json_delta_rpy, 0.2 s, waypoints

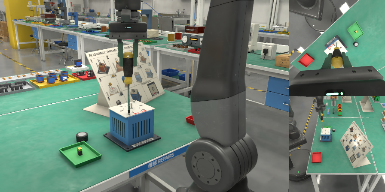R 355 -249 291, 1 0 -100, 94 34 1, 31. Base. Camera 86 553 469, 25 -91 -32, -96 -26 1

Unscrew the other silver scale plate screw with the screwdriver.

{"arm": {"position": {"x": -1.0, "y": -0.5, "z": -0.5}, "rotation": {"roll": -0.4, "pitch": 0.4, "yaw": 18.0}, "grip": 0.19}, "base": {"forward": -0.2, "left": 0.1, "turn_left": 0.0}}
